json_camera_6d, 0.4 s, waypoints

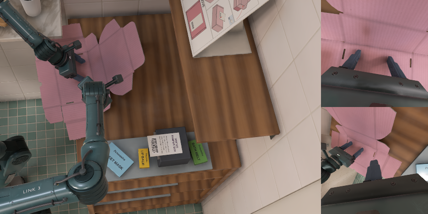R -222 -44 1353, -14 0 99, 69 71 10, 0. L -303 -142 1544, 46 26 85, 20 90 -38, 76. Base. Camera 2156, 11 -40 -91
{"right": {"position": [-0.222, -0.044, 1.353], "rotation": [0.706, -0.701, 0.100, 0.694, 0.713, 0.102], "gripper": 0.000}, "left": {"position": [-0.303, -0.142, 1.544], "rotation": [0.868, -0.342, -0.360, 0.195, 0.902, -0.385], "gripper": 0.076}, "base": [0.000, 0.000, 0.000]}

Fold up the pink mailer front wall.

{"right": {"position": [-0.297, -0.014, 1.369], "rotation": [0.944, -0.326, 0.047, 0.330, 0.937, -0.117], "gripper": 0.000}, "left": {"position": [-0.303, -0.137, 1.554], "rotation": [0.959, -0.282, -0.040, 0.246, 0.892, -0.380], "gripper": 0.076}, "base": [0.000, 0.000, 0.000]}
